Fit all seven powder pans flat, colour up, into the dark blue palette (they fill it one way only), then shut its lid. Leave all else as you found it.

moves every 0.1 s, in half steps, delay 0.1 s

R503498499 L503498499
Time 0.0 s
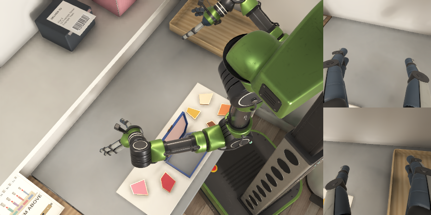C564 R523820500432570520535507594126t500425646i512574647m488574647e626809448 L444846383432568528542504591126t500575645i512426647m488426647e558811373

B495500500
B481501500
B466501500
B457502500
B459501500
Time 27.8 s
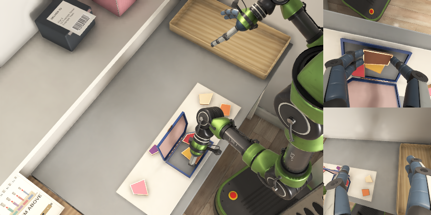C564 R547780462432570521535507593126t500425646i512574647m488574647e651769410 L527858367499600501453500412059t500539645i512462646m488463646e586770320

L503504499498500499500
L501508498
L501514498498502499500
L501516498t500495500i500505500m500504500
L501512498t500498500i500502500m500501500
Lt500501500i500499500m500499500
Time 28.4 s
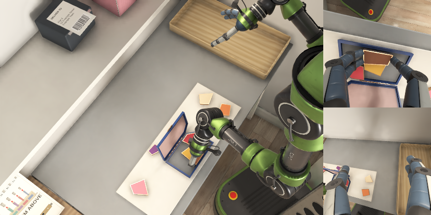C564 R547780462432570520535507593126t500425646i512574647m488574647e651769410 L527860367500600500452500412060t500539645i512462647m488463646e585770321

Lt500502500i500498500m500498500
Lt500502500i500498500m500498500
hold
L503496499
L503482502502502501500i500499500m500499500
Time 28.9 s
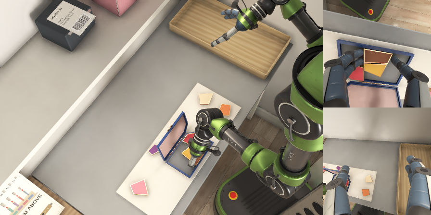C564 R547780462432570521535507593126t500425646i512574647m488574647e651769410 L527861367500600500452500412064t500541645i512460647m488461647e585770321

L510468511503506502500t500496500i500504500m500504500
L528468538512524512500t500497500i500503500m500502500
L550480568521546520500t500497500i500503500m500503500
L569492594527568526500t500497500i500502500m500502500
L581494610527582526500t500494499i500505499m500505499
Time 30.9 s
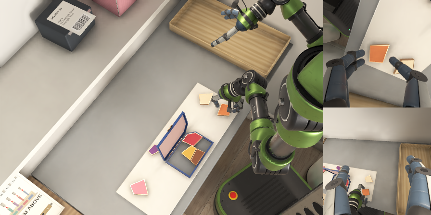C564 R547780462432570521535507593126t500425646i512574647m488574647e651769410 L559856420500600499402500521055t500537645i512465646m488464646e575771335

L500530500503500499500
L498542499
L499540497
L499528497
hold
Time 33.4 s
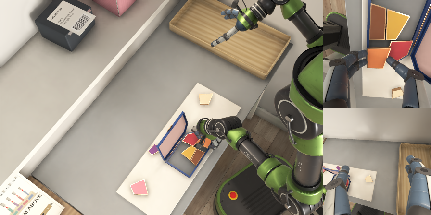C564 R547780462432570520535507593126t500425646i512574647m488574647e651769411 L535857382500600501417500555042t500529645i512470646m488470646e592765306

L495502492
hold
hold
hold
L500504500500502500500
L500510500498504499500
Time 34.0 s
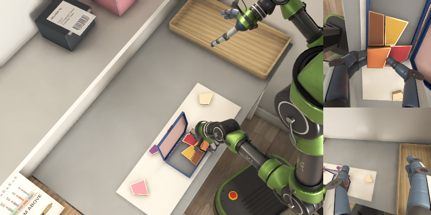C564 R547780462432570521535507593126t500425646i512574647m488574647e651769411 L534858380500600501417499556042t500529645i512470646m488470646e594765306

L500510500
L502508501t500496500i500504500
L503504499t500499500i500501500m500501500
Lt500501500i500499500m500499500
Lt500502500i500498500m500498500
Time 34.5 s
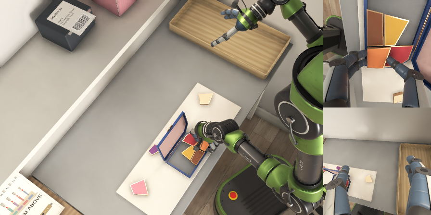C564 R547780462432570520535507593126t500425646i512574647m488574647e651769411 L533859380500600500418500558042t500529645i512470646m488470646e594766308

Lt500502500i500498500m500498500
Lt500502500m500498500
Lm500499500
Lt500502500
L500498500t500502500
L501486503502500501500t500502500
L502474513503500502500t500506500i500497500m500497500
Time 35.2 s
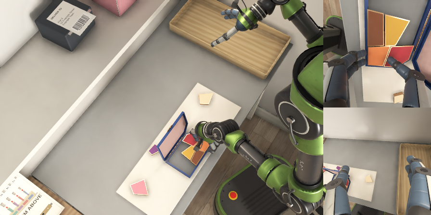C564 R547780462432570520535507593126t500425646i512574647m488574647e651769411 L534860380500600500418500558047t500532645i512468646m488468646e594766307

L506472541510498506500t500510500i500492500m500492500
L509478573517494510500i500492500m500492500
L512484603523492512500
L515488622526490511500m500497500
L516490631522486506500
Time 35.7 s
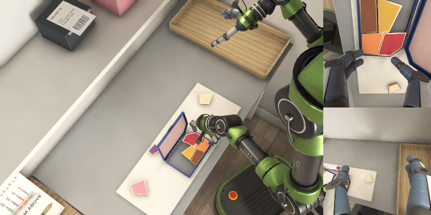C564 R547780462432570521535507593126t500425646i512574647m488574647e651769410 L534856390495600507417492555064t500541645i512461646m488461646e589766307

L518492635515482502500i500499500
L518496640503480495500
L519500638492480490500
L517502630482482487500
L516504615478486486500
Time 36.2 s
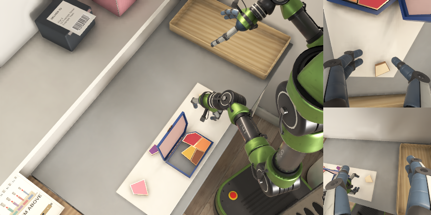C564 R547780462432570521535507593126t500425646i512574647m488574647e651769410 L536855417493599514411487545066t500542645i512459646m488460646e578771324

L512502592478490489500
L510500569482492491500
L507498539
L503498518
L502498504
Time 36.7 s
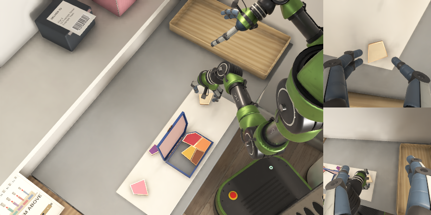C564 R547780462432570520535507593126t500425646i512574647m488574647e651769410 L538856436499600501408499538066t500542645i512459646m488460646e572770349

hold
hold
hold
L500516500
L498532499
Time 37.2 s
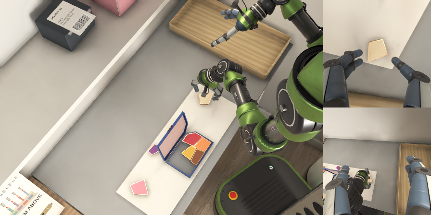C564 R547780462432570520535507593126t500425646i512574647m488574647e651769410 L539856436500600500408500538066t500542645i512459646m488460646e572770350

L498544499
L499542497t500495500i500504500m500504500
L501528498t500492501i500507501m500507501
L501514498t500496500i500503500m500503500
Lt500498500i500503500m500502500
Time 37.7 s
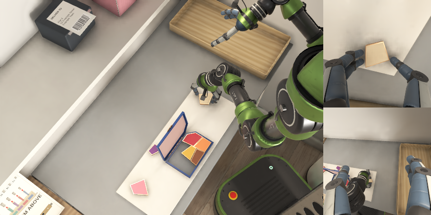C564 R547780462432570521535507593126t500425646i512574647m488574647e651769410 L538863436500600500408500538060t500539645i512462647m488462646e571769353

Lt500495500i500505500m500505500
Lt500495500
hold
Lt500502500i500505500m500501500
hold
Lt500499500i500501500
Lt500495499i500503499m500504499
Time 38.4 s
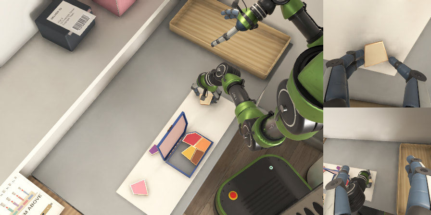C564 R547780462432570521535507593126t500425646i512574647m488574647e651769410 L538863436500600500408500538055t500535645i512463647m488464647e571769354

Lt500491499i500506499m500506499
L501498498
L501480494502498501500t500494499m500507499
L504460486502492501500m500508499
L515440460500478500500
L526430427500460500500
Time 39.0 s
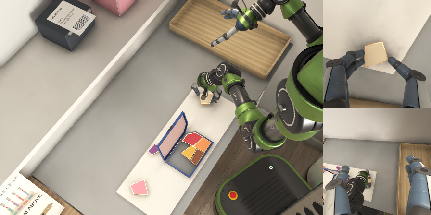C564 R547780462432570520535507593126t500425646i512574647m488574647e651769410 L538861436500600500407500537052t500533645i512464646m488464646e571769352

L532428393499442502500
L529430372499428502500
L514442358498418499500
L494454351498410499500
L476470347498404499500
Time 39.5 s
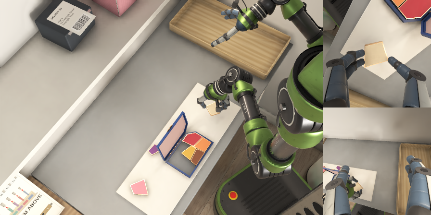C564 R547779462432570520535507594126t500425646i512574647m488574647e651769410 L544846414500600501400500494052t500534645i512465646m488465646e575771333

L464482347498400499500
L455494351500398500500
L449502357500398500500
L446510369499398502500
L445516380497398501500
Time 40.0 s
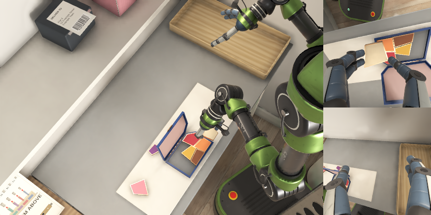C564 R547780462432570520535507594126t500425646i512574647m488574647e651769410 L537844387500600502422501437052t500534645i512465646m488465646e581770318

L443524393497396501500
L442530406498396499500
L442536418498396499500
L440540429498398499500
L444544438497400501500
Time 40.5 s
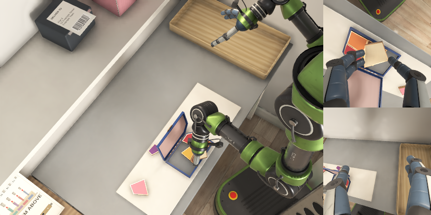C564 R547780462432570520535507593126t500425646i512574647m488574647e651769410 L525849364500600501489501401052t500534645i512465646m488465646e586770321

L447544449497406501500
L457538460497422501500
L465530469500440500500
L479518480500462500500
hold
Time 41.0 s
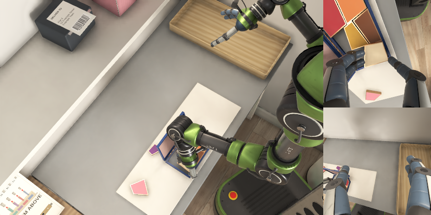C564 R547780462432570520535507593126t500425646i512574647m488574647e651769410 L515857355500600501545501410052t500534645i512465646m488465646e579771331

hold
hold
hold
L504502500500498500500
L507506500497496501500
L507510500
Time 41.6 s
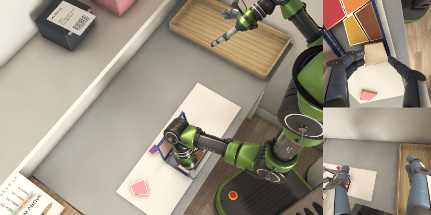C564 R547780462432570521535507593126t500425646i512574647m488574647e651769410 L515858354500600500549500413052t500534645i512465646m488465646e577771332

L505510499
L503510499
L503510499t500495500i500503500m500505500
Lt500498500i500501500m500502500
Lt500501500i500499500m500499500
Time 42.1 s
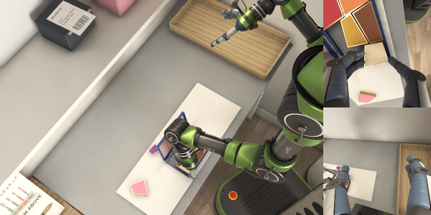C564 R547780462432570521535507593126t500425646i512574647m488574647e651769410 L515860355500600499551499414052t500534645i512465646m488465646e577771332

Lt500502500i500498500m500498500
Lt500502500i500498500m500498500
hold
L501496498t500503500
L499482497502500501500
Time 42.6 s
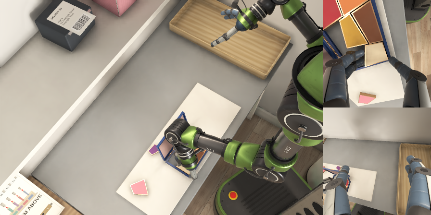C564 R547780462432570521535507593126t500425646i512574647m488574647e651769410 L516861355500600499551499414056t500536645i512463646m488463647e577771332

L494466494501504505500t500505500i500497500m500497500
L474464477502516524500t500505500i500496500m500496500
L449472460502532546500
L426482445500546561500
L412486441494558567500
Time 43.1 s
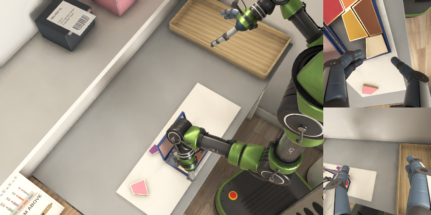C564 R547780462432570520535507593126t500425646i512574647m488574647e651769410 L513857353493600500547503412064t500541645i512460646m488460647e582771329

L401484444484568561500
L396482451473576549500
L393482461463580534500
L395484469457582521500
L401486475454584507500
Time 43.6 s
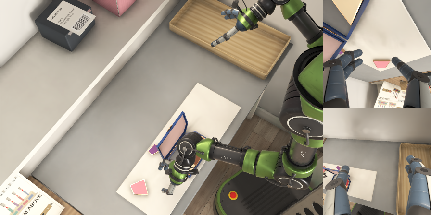C564 R547780462432570520535507593126t500425646i512574647m488574647e651769410 L492853341456589504498503400066t500542645i512459646m488459647e591770327

L415490479454584495500
L429494482457582483500
L443500486460582473500
L454504491465580465500
L464508494470580461500
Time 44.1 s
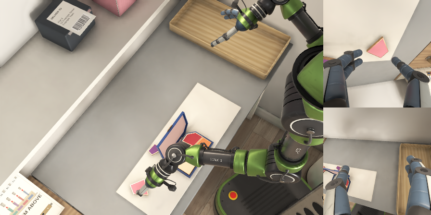C564 R547780462432570520535507593126t500425646i512574647m488574647e651769410 L476852337460592502448479417066t500542645i512459646m488459647e584771331

L473510495478576459500
L480512497484572457500
L487510499490560463500
L491508499494546471500
L497504498497528482500
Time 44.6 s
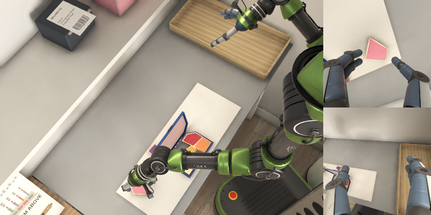C564 R547780462432570520535507593126t500425646i512574647m488574647e651769410 L470854336489599500409490459067t500542645i512459646m488459647e572771333

L499500497499514490500
hold
hold
hold
hold
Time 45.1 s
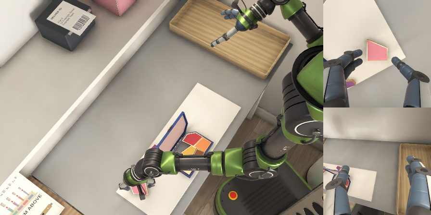C564 R547780462432570521535507593126t500425646i512574647m488574647e651769410 L469855336500600500403500475066t500542645i512459646m488459647e568771334

L503516499
L504532498
L505544496
L504542498
L503528499
L503514499
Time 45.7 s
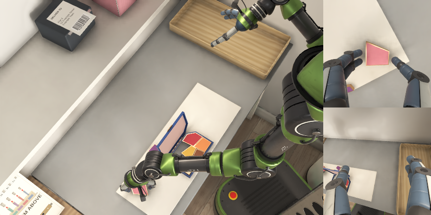C564 R547780462432570521535507593126t500425646i512574647m488574647e651769410 L469860336500600500403500474066t500542645i512459646m488459647e566771334

hold
Lt500496500i500504500m500504500
Lt500489500i500511500m500511500
Lt500496500i500503500m500503500
Lt500494500i500506500m500506500
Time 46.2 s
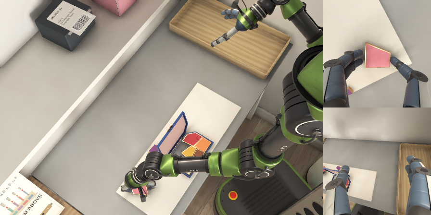C564 R547780462432570521535507593126t500425646i512574647m488574647e651769410 L470863336500600500403500474062t500539645i512460646m488460646e565771334

Lt500494499i500506499m500506499
Lm500507500
L501498498i500507499m500508499
L504480500t500495499
L511460505500496500500
L538442518500488500500i500506500
L570436535501478498500t500494499
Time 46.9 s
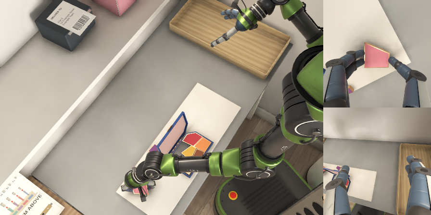C564 R547780462432570521535507593126t500425646i512574647m488574647e651769410 L470861336500600500403500474054t500535645i512464646m488464646e566771334

L602446555501468498500
L620460568500460500500
L628482578500456500500
L625500583502454501500
L612516585502454501500
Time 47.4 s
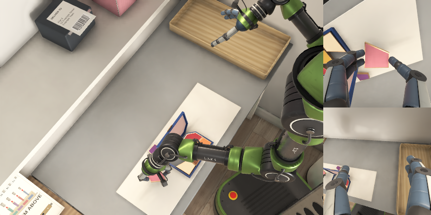C564 R547780462432570521535507593126t500425646i512574647m488574647e651769410 L488851347500600500411500454053t500535645i512465647m488464646e583771331

L597528583500454500500
L571532571500456500500
L547532557500464500500
L525522536501476498500
hold
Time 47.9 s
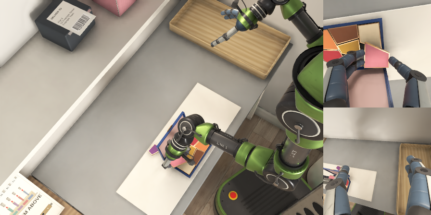C564 R547780462432570521535507593126t500425646i512574647m488574647e651769410 L506856363499600500429499430053t500535645i512465647m488464646e584770326

hold
hold
hold
hold
L500504500500496500500
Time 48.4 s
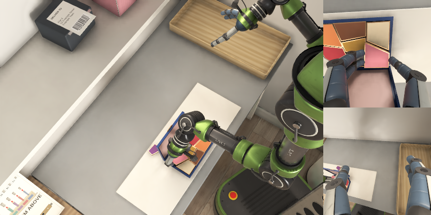C564 R547780462432570521535507593126t500425646i512574647m488574647e651769410 L507858365500600500433500426053t500535645i512465647m488464646e582771328

L498508499500494500500
L498510499
hold
L501504498
Lt500495499i500504499m500504500
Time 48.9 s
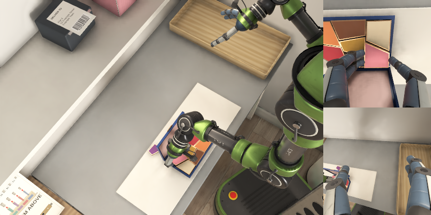C564 R547780462432570520535507593126t500425646i512574647m488574647e651769410 L507859365500600500435500424053t500535645i512465647m488464646e581771328

Lt500498500i500501500m500501500
Lt500501500i500499500m500499500
Lt500502500i500498500m500498500
L502500501t500502500i500497500m500498500
Li500498500
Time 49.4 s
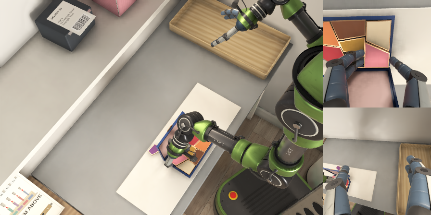C564 R547780462432570521535507593126t500425646i512574647m488574647e651769410 L507859365500600500435500424056t500537645i512464647m488463646e581771328

L502498501m500499500
L501484498i500498500m500501500
L501470498m500501500
L501458498t500501500i500499500m500501500
L503458499m500499500
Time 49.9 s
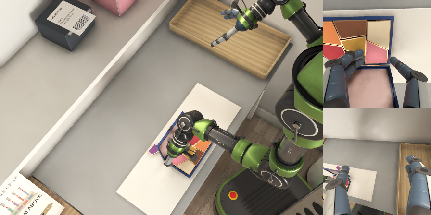C564 R547780462432570520535507593126t500425646i512574647m488574647e651769410 L506857365500600500435500424058t500537645i512462646m488463646e581771328

L503468499m500499500
Lt500501500
L501492498i500501500
hold
hold
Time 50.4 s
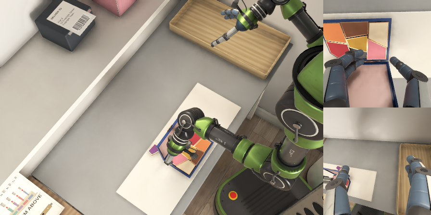C564 R547780462432570520535507593126t500425646i512574647m488574647e651769410 L507852365500600500435500424060t500538645i512462646m488462646e583771327

L494480499501504505500t500498500i500503500m500503500
L484460500504510509500t500497500
L471430501506520518500t500498500i500502500
L459408506509530524500t500496500i500503500m500502500
L444392515508540529500t500500501i500501500m500501500
L430390527508548533500t500501500
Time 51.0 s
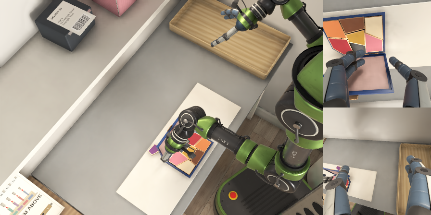C564 R547780462432570520535507593126t500425646i512574647m488574647e651769410 L502843366493600503428497430055t500536645i512464647m488465646e586770324

L413410550504556535500i500499500
L405440568500562538500t500501500
L400488580498560541500
L404528580500554542500
L420560566501542540500
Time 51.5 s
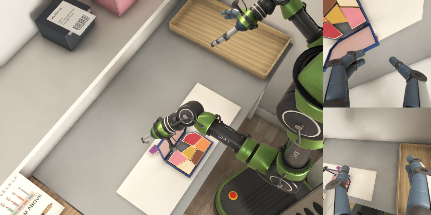C564 R547780462432570521535507593126t500425646i512574647m488574647e651769410 L487828374475596511411481458055t500537645i512465647m488465646e586770325

L441570551503532534500
L470570531503520523500
L493560512502512513500
L512536496
L524512484
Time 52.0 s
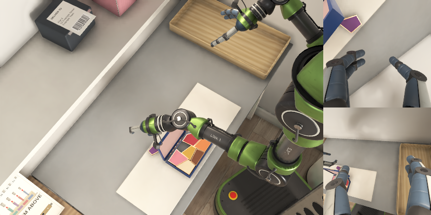C564 R547780462432570521535507593126t500425646i512574647m488574647e651769410 L472839385457588519410460481055t500537646i512465647m488465646e579771330

L530494478
L531482479
L531478479
L529476480
L530476478
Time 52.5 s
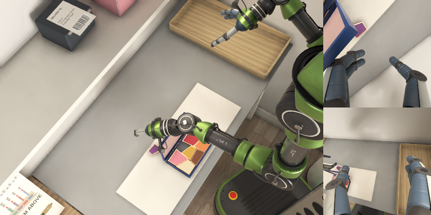C564 R547780462432570521535507593126t500425646i512574647m488574647e651769410 L477840382456587520411459482055t500537646i512465647m488465646e584770326

L530478478
L532480478
L532482478499500502500
L532484478
L533484476
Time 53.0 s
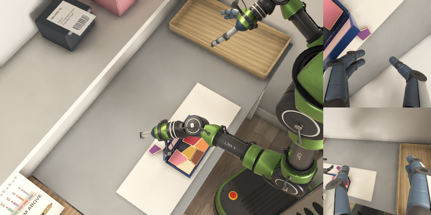C564 R547780462432570520535507593126t500425646i512574647m488574647e651769410 L483836378456587520411459482055t500537646i512465647m488465646e591769322

L533486476
L533488476
L533490476
L533492476
L533492476497500501500
